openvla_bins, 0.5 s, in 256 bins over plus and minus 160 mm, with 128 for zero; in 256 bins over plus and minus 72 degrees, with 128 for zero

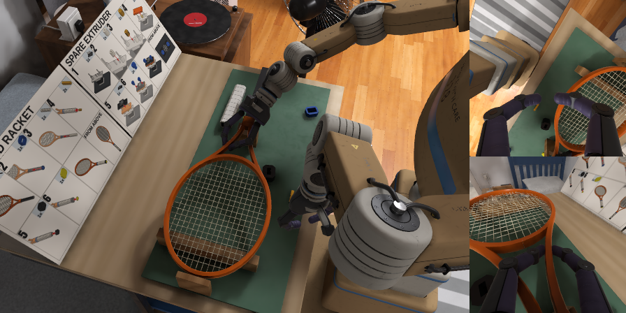R -14 -34 1102, -61 79 5, -71 -58 40, 5, tips 0 -10 145, 0 12 146. L 153 149 871, 0 58 81, -95 25 -18, 18, tips 0 18 130, 0 -17 130. Base. Camera 975, 0 -58 -82

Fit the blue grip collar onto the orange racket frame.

128 136 139 128 128 128 0 128 128 128 128 128 128 128 128 128 128 128 128 36 128 128 128 128 128 128 128 128 128
